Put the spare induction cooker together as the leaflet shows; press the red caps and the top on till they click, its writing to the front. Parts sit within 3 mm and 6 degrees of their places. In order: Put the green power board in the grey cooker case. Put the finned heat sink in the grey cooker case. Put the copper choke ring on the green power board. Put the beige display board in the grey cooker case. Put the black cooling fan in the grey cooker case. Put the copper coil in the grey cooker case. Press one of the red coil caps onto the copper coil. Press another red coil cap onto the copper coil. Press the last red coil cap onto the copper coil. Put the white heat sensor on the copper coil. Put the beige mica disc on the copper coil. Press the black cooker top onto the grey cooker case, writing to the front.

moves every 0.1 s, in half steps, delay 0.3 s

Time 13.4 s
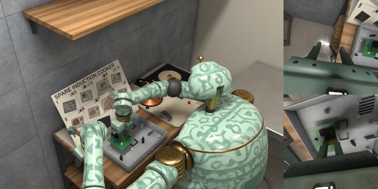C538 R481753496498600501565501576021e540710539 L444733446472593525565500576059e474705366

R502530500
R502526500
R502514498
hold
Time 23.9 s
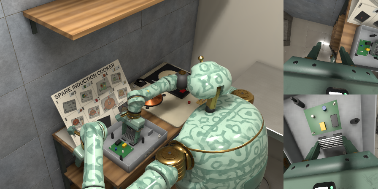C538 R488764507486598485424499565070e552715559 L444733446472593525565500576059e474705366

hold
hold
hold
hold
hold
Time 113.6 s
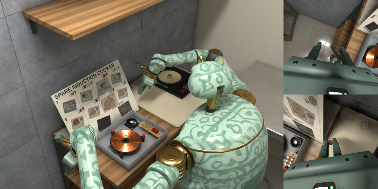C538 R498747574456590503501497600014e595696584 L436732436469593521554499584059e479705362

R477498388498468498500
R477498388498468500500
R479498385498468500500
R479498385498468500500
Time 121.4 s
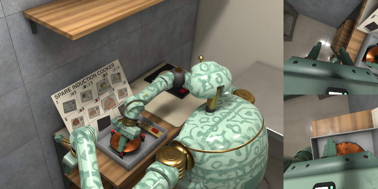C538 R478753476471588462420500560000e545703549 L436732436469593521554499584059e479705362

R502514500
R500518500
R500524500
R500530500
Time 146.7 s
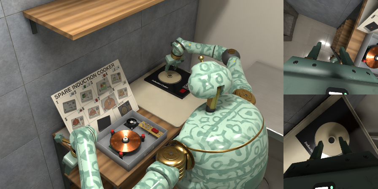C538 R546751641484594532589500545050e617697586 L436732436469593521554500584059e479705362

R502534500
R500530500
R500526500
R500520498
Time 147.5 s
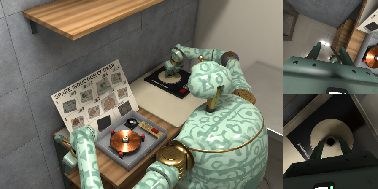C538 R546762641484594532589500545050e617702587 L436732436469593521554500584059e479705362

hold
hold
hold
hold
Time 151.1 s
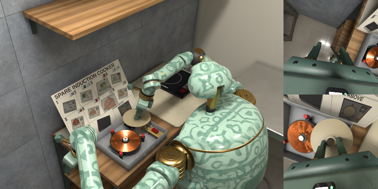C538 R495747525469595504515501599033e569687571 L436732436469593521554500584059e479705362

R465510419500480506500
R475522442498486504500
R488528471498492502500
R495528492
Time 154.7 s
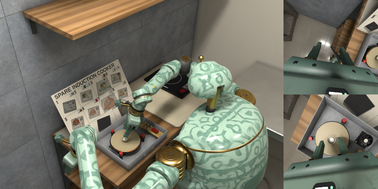C538 R483746499465594499492498600043e551688553 L436732436469593521554499584059e479705362

B491452481
B491452480
B493457483
B495468487
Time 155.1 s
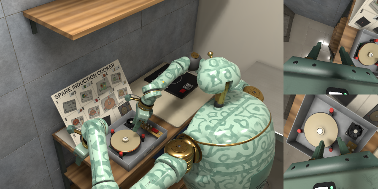C538 R496746511465594500496498600043e563688561 L446732450470593522557499582059e485705372

B497482492
hold
hold
hold
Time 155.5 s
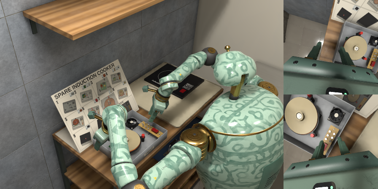C538 R514746526464593502501499600043e584688573 L461731467470593523561500579059e497705388

hold
hold
hold
hold
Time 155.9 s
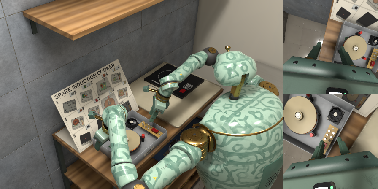C538 R513746525465594502501498600043e586688573 L461732467471593523561499579059e497705389

R509500515500502500503 L511502517498506500504
R519500535498506500510 L525504538496514500508
R527500558498510502500 L539508563492522499500
R534500573498512502507 L549512580492528497505
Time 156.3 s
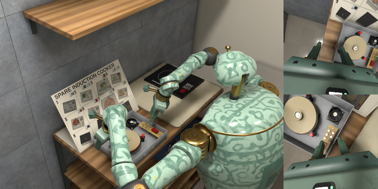C538 R514746526465594502501498600043e586688574 L461732467471593523562500579060e497705389

R541500583498512500500 L555514590492532497500
R543500585498512500507 L557514590492534499505
R543500585496514500500 L557512590492534499500
R541500585496514500507 L555512590494534498505
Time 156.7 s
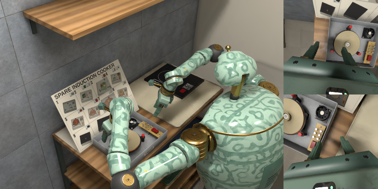C538 R520746539464593503509500600060e594688582 L470734482476594523575503567072e489706399

R541502585498514502500 L556512592494534498500e464504603
R541502585498514502506 L555512590494534498505e474498604
R543500585498514500500 L555512588496534496500
R543500585498514500507 L555514588496534496505
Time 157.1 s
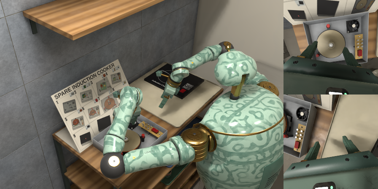C538 R529746558463593504519503598074e609690592 L482737502483596522589505545082e477709420

R541500585498514502500 L553514590498534496500
R539500585498514502507 L554512592498534498505
R541500585498514502500 L555512590498534498500
R541500585496514502507 L555512590500534498505
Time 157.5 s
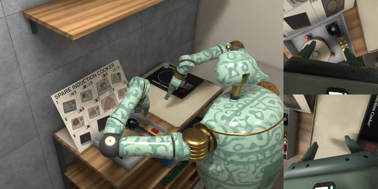C538 R538747576463592506529505596087e625692598 L494740521491597521598505521092e473709443

R543500585496514502500 L556512592502534496500
R541502585498512502507 L553512590502534496505
R541504585498514502500 L553514590502534498500
R541506585498514502500 L553516590502534498503
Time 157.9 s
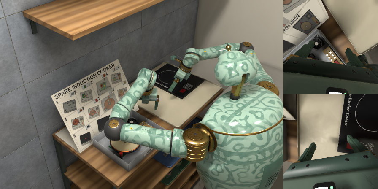C538 R547747595461592508538508592101e639695601 L506743542498598521600503495102e476710465

R541508585498514502500 L553518590502532498500
R541510585498514502500 L553520590504532496500
R541512583498514502500 L553524588504534496500e556518574
R541514583498514502500e520506498 L551526588506534498500
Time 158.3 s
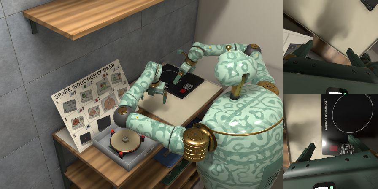C538 R556748614461591510547511588108e649698602 L518747561505598520595501470110e484710485

R539516581496512502500 L551526588506532498500
R536512575498512502500 L549526582506528496500
R531512558498510502500 L537524565506522498500
R519508539500506502500 L524516544506516498500
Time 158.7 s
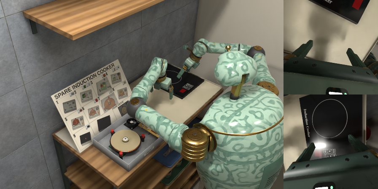C538 R565751632460591511555514582108e655701601 L529753581512597519585500447110e497712501

R507502517 L510506521504508500500
R502500504 L500500506502502500500
hold
hold
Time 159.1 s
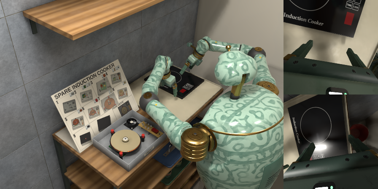C538 R571754643459591512560516579108e656703601 L537757593517597519575500434110e511713512

hold
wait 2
L498498498
hold
hold
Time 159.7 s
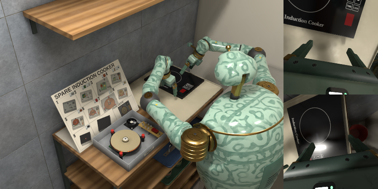C538 R571754643460591512560516579108e656703601 L537757593517597519575500434110e511713513

hold
R498512498506502496500 L500508498
R494524497509504491500 L500518498502498500500
R492532497511504489500 L498528498
R494534497511502489500 L498530498502498500500
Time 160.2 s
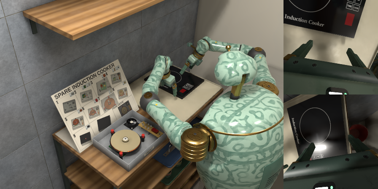C538 R571754643460591512560516579108e656703601 L536757593517597519575500434110e511713513

R494526495506500496500 L500524498
R495516490498498502500 L502518500
R495508486491496507500 L502516500
R490510481487494509500 L502516500
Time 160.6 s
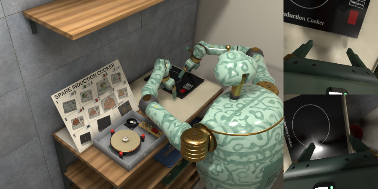C538 R569761643467592520562505578108e653704602 L536763593517596521576501435110e510716512

R484514473489494507500 L502510504
R477516468490496505500 L505506508
R475518468 L505502508
R477518470 L505500508
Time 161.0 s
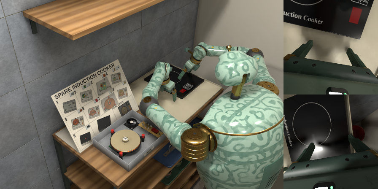C538 R568761642463591518560509579109e654705602 L536766593517596521576501435110e511719512

R484518477 L503500508
hold
L500500502
hold
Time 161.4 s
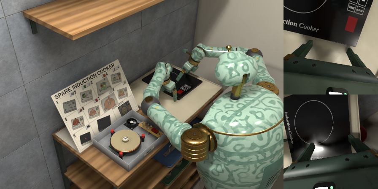C538 R565761638463591518560509580109e652705602 L537767594517596521576501435110e512719513

hold
R495508490488500505500 L498500502
R498498496488502505500 L496500502
R500492500490504505500 L496500502500500502500
R502488506 L496500500
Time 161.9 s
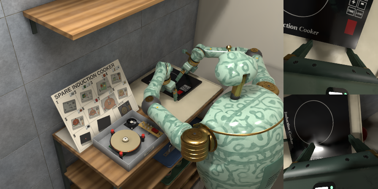C538 R564761637463591518559508580109e652705602 L538767595517596521576501435110e513719513

R509488511 L494500500500502502500
R513494513
R509504507 L496500500
R502514502 L496500500
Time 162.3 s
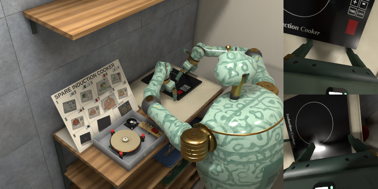C538 R564760638462591515561512579108e652705602 L537767595516597520576501435110e513718513

R500518498 L496500500500502500500
R500516498 L498500502
R498510494 L502500504
R493502491 L506500505
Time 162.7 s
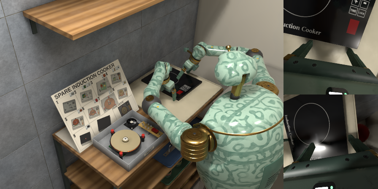C538 R566761640461591514561514578108e653705602 L536767595516597520575501434110e513718513

R491498489 L509500507
R489498489 L509500507
R489498487 L511500507
R491498487498498502500
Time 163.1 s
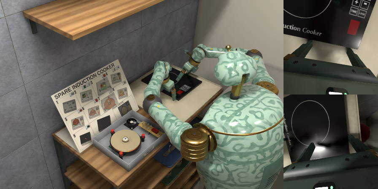C538 R565763639461591514561513578108e653706602 L536767596517597520575501434110e515718514

hold
hold
R490494481496490502500 L522496494504494500500
R488490475496482502500 L531492481504486500500
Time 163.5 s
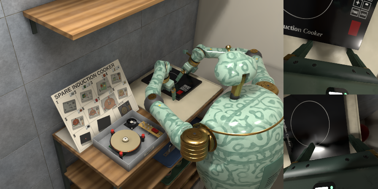C538 R565763639462591516562512578110e653706602 L536767597516597518575500434110e516717515

R483490469496474504500 L540492471504476498500e470522480
R479492466496466504500 L547494462504468498500
R477494464496462502500 L551496462504466496500
R475494462496460502500e482496501 L549496464504464496500
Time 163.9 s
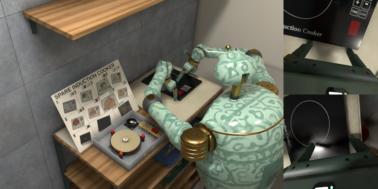C538 R565763638462591514558512581110e653706602 L538767594514597519578501438110e514717513

R473496460496460504500e478496502 L545496466504464498500
R471498458494460502500 L544498470504462498500
R469500460494460502500 L540496477504462498500
R467500461494460502500 L535500483504462498500
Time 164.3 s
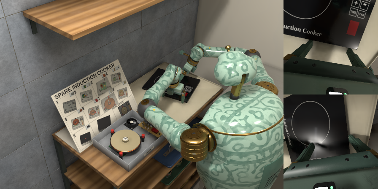C538 R562762634460591505536511593110e650706602 L547766586508597522591502459110e508721510

R463500461494460500500 L531498487504462500500e511490511
R463500459494460500500 L529498492502460500500e513478513
R463500459494460500500 L526498494502460500500e517478515
R465500459494460500500 L524498496504462500500e519482514
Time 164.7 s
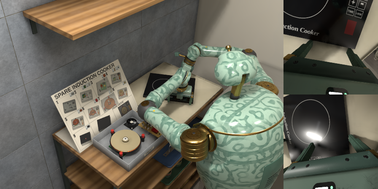C538 R556762629459591493509511599110e645706603 L555766579503597524599501484110e509723510

R466500457496462500500 L524498500504462500500e519480514
R470502456496464500500 L520498502504462500500e521486514
R477504462494470500500 L514500503504470500500e519492510
R485508467494478498500 L508504505504478500500e513496507
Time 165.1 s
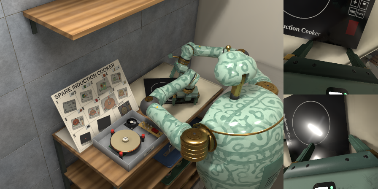C538 R550762625463591484486512598110e634706602 L560766576496597523600502508110e512718513

R494506474
R499504482494494498500 L497500506
R498500494 L498500498
R496500502496496498500 L499500490e494490497
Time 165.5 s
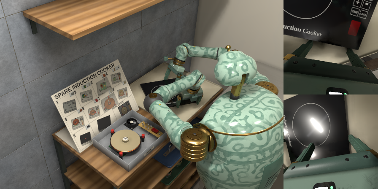C538 R544763620467591476464511592110e627707601 L565767575492597522595501530110e516716515

R496500504 L501500488502498502500
hold
R502498500
hold
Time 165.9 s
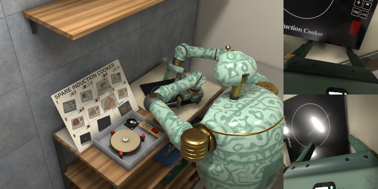C538 R543763620468591474462513591108e625707600 L565767574491597523594501533110e515715515

hold
hold
L502484498
L502466500
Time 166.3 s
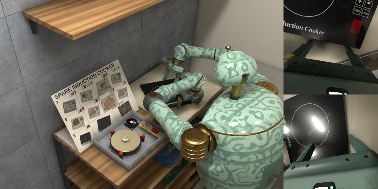C538 R543763620468591473461513591108e624707600 L565767574491597524594501533110e515715515

L500452500
L498444500
L486432503502500500500
L473426512504500500500
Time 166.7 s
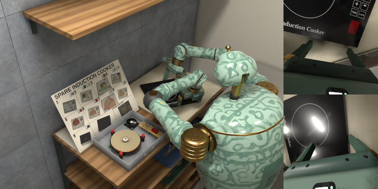C538 R543763620468591473461513591108e624707600 L566762574491597524594501533110e515712515

L446450522506502496500
R500496498 L422480532509504493500
R498482500 L409500538511504493500
R500466500 L409508538511502493500
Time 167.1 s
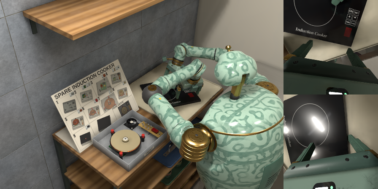C538 R543763620468591473461513591108e624707600 L561748575491596526594500533110e514703514

R506464496500508498500 L413514537511502493500
R509474493502518494500 L415518537511504493500
R515486491501528492500 L415520537512504495500e474538478
R517492489501534492500 L419520535512502495500
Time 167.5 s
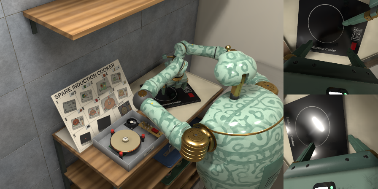C538 R543759620468591473462513591108e624706600 L542749584498594533595492530110e504706507

R519496488501536492500 L438514527510500495500
R521496488501538492500 L457508518506500498500
R521498488502538494500 L479504508504500500500
R519498488502538494500
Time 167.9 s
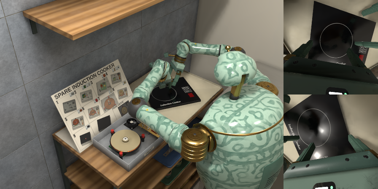C538 R546756618468593482484514598108e630702601 L524753591503592540595485527110e498713503

R519498488502538496500
R519496488502538496500
R521496488502536498500
R519496490502538498500
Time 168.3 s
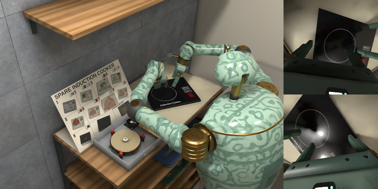C538 R550756616469595492513512598108e637700602 L520754593504591542595484527110e497715501

R519498488502538498500
R519498488502538500500
R519498488502538502500
R521496490502538502500
